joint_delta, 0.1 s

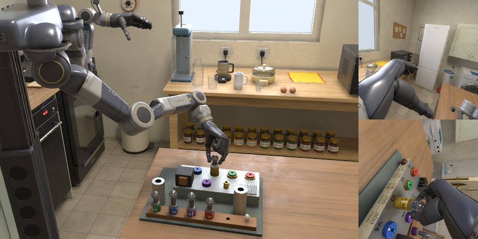R joints -10 52 -47 38 -12 -95 56, 587 -147 116, -30 -50 -81, 87 -49 -1, 13, tips 15 28 125, 15 66 125, 7 45 62, -10 42 56, -22 42 51. L joints 82 39 -14 133 84 -92 42, 365 308 511, 58 -60 -55, -81 -44 -38, 96, tips 15 12 123, 21 -106 124, 4 -106 125, -13 -107 122, -28 -104 102. Torso joints 750. Base. Camera 281 -1220 797, 15 89 -42, 99 -17 -2

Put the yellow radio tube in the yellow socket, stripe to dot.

R501499500500500500500487t500510498i502490498m500500500r500501499l501499501 L500500500500500500500500 B500500500
